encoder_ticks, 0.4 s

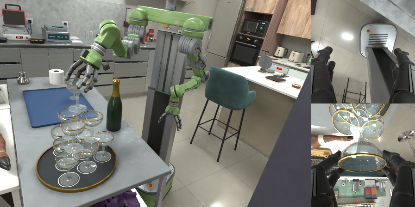R joints -23 70 9 41 124 111 87, 785 10 413, 56 -14 -82, 25 97 0, 81, tips 19 -51 147, 18 46 147, -18 47 147, -18 -49 147. L joints -11 -50 -7 142 148 102 -110, 133 188 5, 0 0 -100, 0 -100 0, 126, tips 18 74 147, 18 -74 147, -18 -74 147, -18 74 147. Torso joints 827. Base. Camera 1354 654 744, -82 -40 -42, -49 86 14
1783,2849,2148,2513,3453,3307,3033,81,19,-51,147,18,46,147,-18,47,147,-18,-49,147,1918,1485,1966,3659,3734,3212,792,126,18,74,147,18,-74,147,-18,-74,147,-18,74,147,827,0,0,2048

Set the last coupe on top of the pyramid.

1782,2816,2144,2534,3463,3287,3048,66,19,-41,147,18,27,145,-18,26,145,-18,-25,145,1918,1485,1966,3659,3734,3212,792,126,18,74,147,18,-74,147,-18,-74,147,-18,74,147,827,0,0,2048
